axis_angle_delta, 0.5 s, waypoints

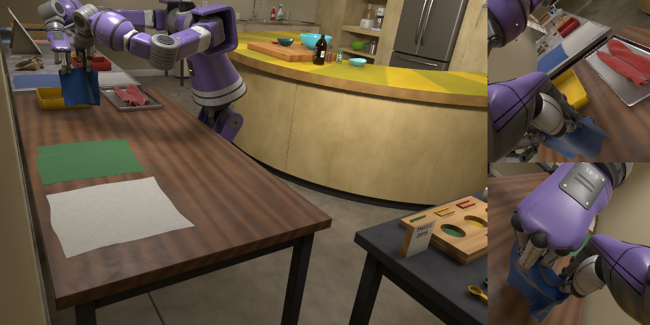R 573 47 1071, 2 0 -100, 2 100 0, 0, tips 16 35 125, 25 48 125, 6 50 125, -10 43 56. L 493 49 1076, 1 0 -100, 2 100 0, 0, tips 12 -35 124, 23 -48 125, 6 -50 126, -10 -43 56. Base. Camera 819 1606 1409, -52 -75 -41, -84 54 8

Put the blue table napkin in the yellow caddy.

right position: 1.7 -19.6 0.1; rotation: -0.12 -0.98 -0.16 2.5; gripper: 0.0; thumb: 0.0 1.5 -0.5; index: -0.3 -0.7 -0.3; middle: 0.0 -0.5 -0.3
left position: 1.7 -19.5 0.1; rotation: 0.05 -0.99 -0.14 2.3; thumb: 0.4 -1.3 -0.4; index: -0.1 0.3 -0.1; middle: 0.0 0.6 -0.3; ring: 0.0 0.0 0.0
base: 0.0 0.0 0.0
